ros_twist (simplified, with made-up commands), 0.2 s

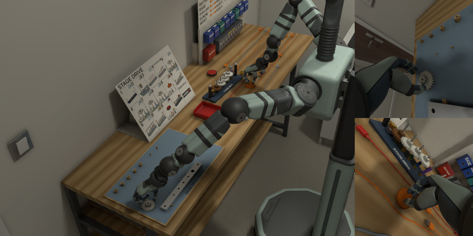R 454 -226 28, -1 0 -100, 100 -1 -1, 13, tips 12 24 104, 20 49 105, 5 50 105, -8 36 47. L 450 709 47, -1 0 -100, -82 -57 0, 40, tips 12 -13 104, 20 -65 105, 5 -66 105, -9 -34 55. Base. Camera -241 1445 1203, 46 -64 -62, -84 -53 -7

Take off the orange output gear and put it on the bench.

right_twist: {linear: {x: -0.003, y: 0.001, z: 0.129}, angular: {x: 0.00, y: 0.00, z: 0.00}}
right_gripper: {position: 0.033}
right_thumb: {thumb_x: 0.000, thumb_y: -0.033, thumb_z: 0.000}
right_index: {index_x: -0.001, index_y: 0.044, index_z: 0.000}
right_middle: {middle_x: 0.000, middle_y: 0.038, middle_z: 0.000}
right_ring: {ring_x: 0.000, ring_y: -0.006, ring_z: 0.018}
left_twist: {linear: {x: 0.000, y: 0.000, z: 0.000}, angular: {x: 0.00, y: 0.00, z: 0.00}}
left_gripper: {position: 0.040}
left_thumb: {thumb_x: 0.000, thumb_y: 0.000, thumb_z: 0.000}
left_index: {index_x: 0.000, index_y: 0.000, index_z: 0.000}
left_middle: {middle_x: 0.000, middle_y: 0.000, middle_z: 0.000}
left_ring: {ring_x: 0.000, ring_y: 0.000, ring_z: 0.000}
cmd_vel: {linear: {x: 0.000, y: 0.000}, angular: {z: 0.00}}
